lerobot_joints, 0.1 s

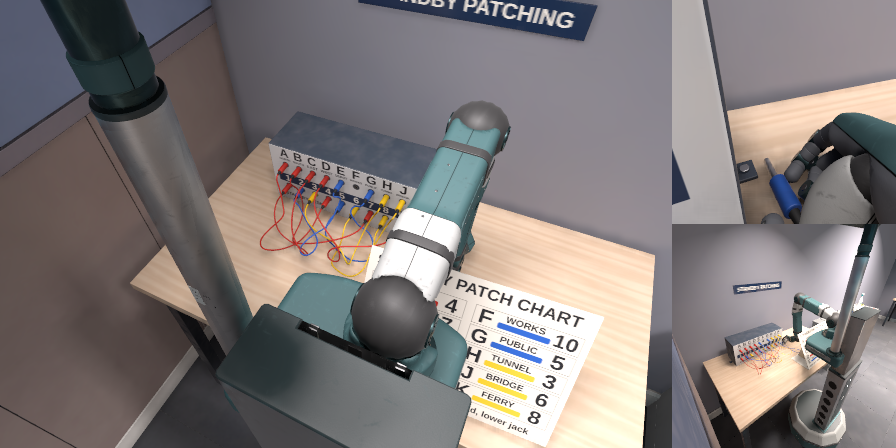R joints 1 71 119 -65 55, 555 28 -1, 46 48 -74, 75 -67 3, 20, tips 17 21 106, 17 69 108, 6 44 74. Torso joints 698. Base. Camera -233 -90 963, 56 33 -76, 46 -89 -5
{"j1.pos": 1.0, "j2.pos": 71.3, "j3.pos": 118.9, "j4.pos": -64.9, "j5.pos": 54.9, "grip.pos": 21, "thumb_x.pos": 17.0, "thumb_y.pos": 20.8, "thumb_z.pos": 106.3, "index_x.pos": 17.0, "index_y.pos": 68.8, "index_z.pos": 108.0, "middle_x.pos": 5.7, "middle_y.pos": 43.6, "middle_z.pos": 74.1, "t1.pos": 698.5, "forward.pos": 0.0, "left.pos": 0.0, "turn_left.pos": 0.0}

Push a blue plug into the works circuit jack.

{"j1.pos": 1.4, "j2.pos": 71.7, "j3.pos": 118.3, "j4.pos": -65.0, "j5.pos": 54.6, "grip.pos": 21, "thumb_x.pos": 16.2, "thumb_y.pos": 18.6, "thumb_z.pos": 106.3, "index_x.pos": 18.0, "index_y.pos": 63.8, "index_z.pos": 108.0, "middle_x.pos": 5.7, "middle_y.pos": 43.6, "middle_z.pos": 74.2, "t1.pos": 698.3, "forward.pos": 0.1, "left.pos": 0.0, "turn_left.pos": 0.0}
